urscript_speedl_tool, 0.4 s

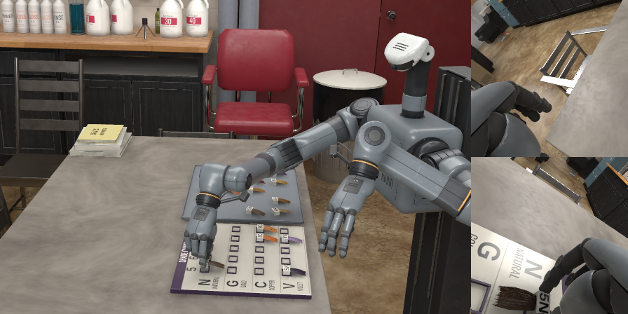R -64 828 1490, -1 100 -4, -36 -4 -93, 10, tips 17 28 123, 25 64 124, 6 45 64, -14 43 56. L 237 631 1242, 0 100 0, 54 0 84, 96, tips 17 13 122, 29 -106 123, 6 -107 125, -18 -107 121. Base. Camera 1633, 1 34 94, 100 -2 0

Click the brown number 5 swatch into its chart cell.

speedl(in_tool([-0.001, 0.000, 0.029, 0.00, 0.00, 0.00]), a=5) # right
rq_move(255) # right
set_thumb([-0.003, -0.018, 0.006]) # right
set_index([0.002, 0.019, 0.007]) # right
set_middle([0.000, 0.000, 0.000]) # right
set_ring([0.000, 0.000, 0.000]) # right
speedl(in_tool([0.000, 0.000, 0.000, 0.00, 0.00, 0.00]), a=5) # left
rq_move(0) # left
set_thumb([0.000, 0.000, 0.000]) # left
set_index([0.000, 0.000, 0.000]) # left
set_middle([0.000, 0.000, 0.000]) # left
set_ring([0.000, 0.000, 0.000]) # left
set_base([0.000, 0.000, 0.000])
